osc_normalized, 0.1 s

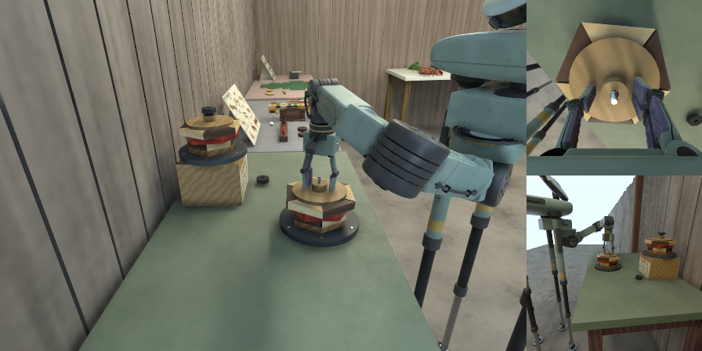R 444 -285 133, 0 0 -100, 53 -85 0, 59. Base. Camera 949 362 531, -41 -81 -42, -88 47 -4

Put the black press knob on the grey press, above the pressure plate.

[-0.010, -0.028, 0.106, 0.000, 0.000, 0.000, 0.01, 0.000, 0.000, 0.000]
